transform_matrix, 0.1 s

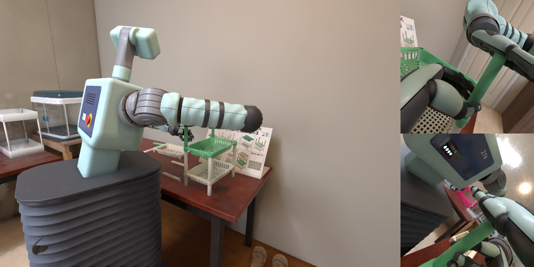R 349 -42 876, -35 32 -88, -65 59 48, 25, tips 47 87 62, 22 120 82, 4 129 86. L 374 -48 856, -50 -81 -29, -84 54 -4, 12, tips 13 -25 104, 21 -50 106, 5 -50 105. Base. Camera -164 -785 1109, 63 74 -24, 76 -64 2
right matrix: -0.673 -0.653 -0.348 0.349 -0.740 0.590 0.324 -0.042 -0.006 0.475 -0.880 0.876; gripper: 0.025; thumb: 0.047 0.087 0.062; index: 0.022 0.120 0.082; middle: 0.004 0.129 0.086
left matrix: -0.188 -0.843 -0.504 0.374 -0.230 0.537 -0.812 -0.048 0.955 -0.037 -0.295 0.856; gripper: 0.012; thumb: 0.013 -0.025 0.104; index: 0.021 -0.050 0.106; middle: 0.005 -0.050 0.105
base: 0.000 0.000 0.000

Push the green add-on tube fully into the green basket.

right matrix: -0.696 -0.616 -0.369 0.356 -0.718 0.596 0.360 -0.046 -0.002 0.515 -0.857 0.888; thumb: 0.047 0.087 0.063; middle: 0.004 0.130 0.085
left matrix: -0.188 -0.843 -0.505 0.375 -0.230 0.537 -0.812 -0.048 0.955 -0.037 -0.295 0.855; thumb: 0.014 -0.025 0.104; index: 0.021 -0.051 0.105
